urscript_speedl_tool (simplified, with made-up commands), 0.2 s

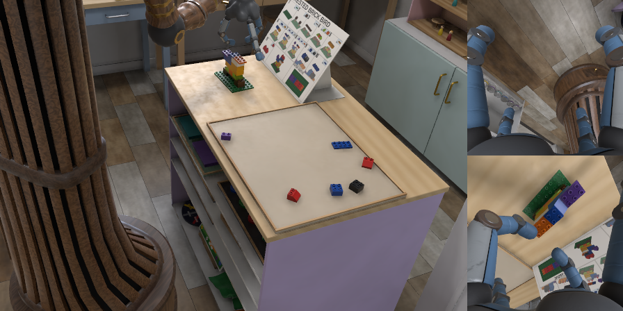R 67 829 1710, -2 100 3, 89 0 46, 41, tips 0 -30 163, 142 0 161, 0 30 163, -144 0 159. L -676 1147 1788, 0 100 0, 86 0 51, 195, tips 0 110 179, 110 0 179, 0 -110 179, -110 0 179. Base. Camera 1787, 3 62 78, 100 -5 0

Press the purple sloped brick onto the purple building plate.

right: speedl(in_tool([0.000, 0.000, 0.000, 0.00, 0.00, 0.00]), a=5)
right: rq_move(185)
right: set_thumb([0.000, -0.058, 0.038])
right: set_index([0.000, 0.000, 0.000])
right: set_middle([0.000, 0.059, 0.039])
right: set_ring([0.000, 0.000, 0.000])
left: speedl(in_tool([0.000, 0.000, 0.000, 0.00, 0.00, 0.00]), a=5)
left: rq_move(0)
left: set_thumb([0.000, 0.000, 0.000])
left: set_index([0.000, 0.000, 0.000])
left: set_middle([0.000, 0.000, 0.000])
left: set_ring([0.000, 0.000, 0.000])
set_base([0.000, 0.000, 0.00])
